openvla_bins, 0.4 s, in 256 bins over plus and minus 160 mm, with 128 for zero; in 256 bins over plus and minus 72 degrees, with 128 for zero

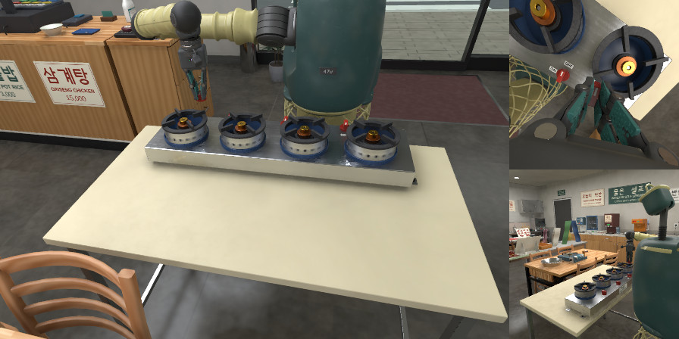R -181 -258 1077, 7 78 62, -100 7 2, 12. Base. Camera 665, -6 -78 -62

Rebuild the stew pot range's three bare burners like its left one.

89 114 173 129 144 140 1 128 128 128
